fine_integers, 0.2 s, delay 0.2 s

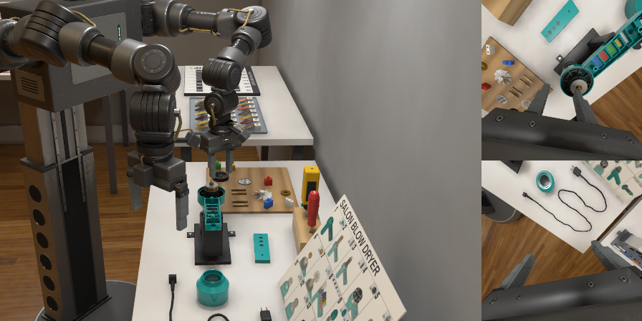R 670 -371 349, 0 0 -100, 100 -5 0, 110. L 486 92 201, 0 0 -100, -35 -93 0, 46. Base. Camera 1305 -1054 900, -50 76 -43, 83 56 2
66965,-37117,34896,22736,21653,42,11000,48583,9228,20094,-30874,5660,41,4609,0,0,0

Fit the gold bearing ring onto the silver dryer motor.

67026,-36938,34921,22724,21650,14,11000,50331,19557,17368,-31019,4897,42,4909,10,0,1
